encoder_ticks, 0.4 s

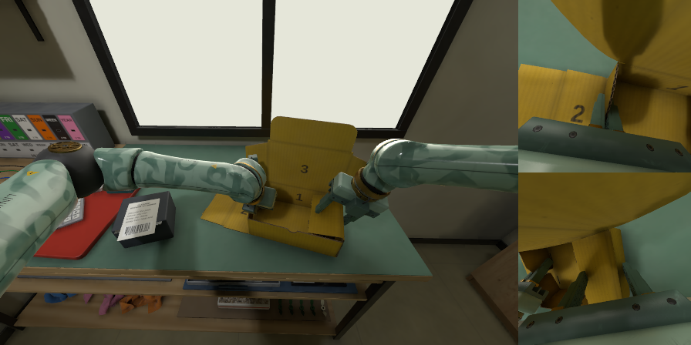R joints 122 29 -118 97 118 -57 80, 577 -82 69, 16 31 -94, -2 -95 -32, 63. L joints 100 32 -100 104 75 -82 100, 611 117 20, 51 -4 -86, -7 -100 0, 3. Torso joints 192. Base. Head 14 38. Camera 216 21 457, 76 19 -62, 24 -97 0
3439,2384,706,3156,3394,1399,2955,63,3189,2417,908,3228,2904,1119,3190,3,192,0,0,2048,2207,2481

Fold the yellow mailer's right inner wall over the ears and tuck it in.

3488,2280,615,3213,3180,1367,3221,55,3168,2417,901,3229,2857,1137,3204,4,193,0,0,2048,2207,2481
